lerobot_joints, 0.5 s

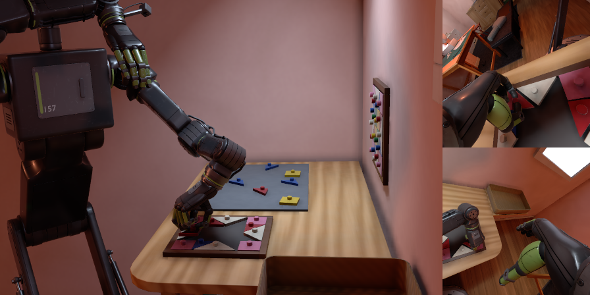R joints 118 6 -81 97 -99 99 -90, 420 75 1197, 0 0 -100, 100 0 0, 96, tips 15 -12 123, 21 106 124, 4 106 125, -13 107 122, -28 104 102. L joints 44 21 -33 64 74 -100 -93, 487 164 811, 0 0 -100, 43 90 0, 3, tips 18 -33 107, 19 -57 109, 7 -44 67, -10 -41 60, -22 -40 54. Torso joints 440. Base. Camera 1556 -438 1311, -81 54 -23, 56 83 -6
{"right_j1.pos": 117.6, "right_j2.pos": 5.6, "right_j3.pos": -81.4, "right_j4.pos": 96.7, "right_j5.pos": -98.5, "right_j6.pos": 98.6, "right_j7.pos": -90.3, "right_grip.pos": 100, "right_thumb_x.pos": 14.9, "right_thumb_y.pos": -12.0, "right_thumb_z.pos": 123.1, "right_index_x.pos": 21.1, "right_index_y.pos": 105.6, "right_index_z.pos": 124.2, "right_middle_x.pos": 3.9, "right_middle_y.pos": 106.3, "right_middle_z.pos": 125.3, "right_ring_x.pos": -12.6, "right_ring_y.pos": 106.7, "right_ring_z.pos": 121.6, "right_little_x.pos": -28.2, "right_little_y.pos": 104.3, "right_little_z.pos": 102.2, "left_j1.pos": 43.9, "left_j2.pos": 21.5, "left_j3.pos": -32.9, "left_j4.pos": 64.2, "left_j5.pos": 73.8, "left_j6.pos": -99.5, "left_j7.pos": -93.0, "left_grip.pos": 3, "left_thumb_x.pos": 17.7, "left_thumb_y.pos": -33.2, "left_thumb_z.pos": 106.6, "left_index_x.pos": 18.6, "left_index_y.pos": -57.4, "left_index_z.pos": 108.9, "left_middle_x.pos": 6.6, "left_middle_y.pos": -44.3, "left_middle_z.pos": 67.0, "left_ring_x.pos": -9.9, "left_ring_y.pos": -41.2, "left_ring_z.pos": 59.8, "left_little_x.pos": -21.7, "left_little_y.pos": -39.8, "left_little_z.pos": 54.4, "t1.pos": 440.0, "forward.pos": 0.0, "left.pos": 0.0, "turn_left.pos": 0.0}

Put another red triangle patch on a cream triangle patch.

{"right_j1.pos": 117.6, "right_j2.pos": 5.6, "right_j3.pos": -81.4, "right_j4.pos": 96.7, "right_j5.pos": -98.5, "right_j6.pos": 98.6, "right_j7.pos": -90.3, "right_grip.pos": 100, "right_thumb_x.pos": 14.9, "right_thumb_y.pos": -12.0, "right_thumb_z.pos": 123.1, "right_index_x.pos": 21.1, "right_index_y.pos": 105.6, "right_index_z.pos": 124.3, "right_middle_x.pos": 3.9, "right_middle_y.pos": 106.3, "right_middle_z.pos": 125.3, "right_ring_x.pos": -12.6, "right_ring_y.pos": 106.7, "right_ring_z.pos": 121.6, "right_little_x.pos": -28.2, "right_little_y.pos": 104.3, "right_little_z.pos": 102.2, "left_j1.pos": 43.2, "left_j2.pos": 21.6, "left_j3.pos": -32.8, "left_j4.pos": 64.1, "left_j5.pos": 73.6, "left_j6.pos": -98.9, "left_j7.pos": -93.1, "left_grip.pos": 0, "left_thumb_x.pos": 17.6, "left_thumb_y.pos": -34.3, "left_thumb_z.pos": 105.6, "left_index_x.pos": 19.2, "left_index_y.pos": -53.3, "left_index_z.pos": 106.9, "left_middle_x.pos": 6.6, "left_middle_y.pos": -44.2, "left_middle_z.pos": 66.4, "left_ring_x.pos": -10.1, "left_ring_y.pos": -41.7, "left_ring_z.pos": 59.2, "left_little_x.pos": -21.3, "left_little_y.pos": -39.9, "left_little_z.pos": 54.4, "t1.pos": 440.0, "forward.pos": 0.1, "left.pos": -0.1, "turn_left.pos": 0.0}
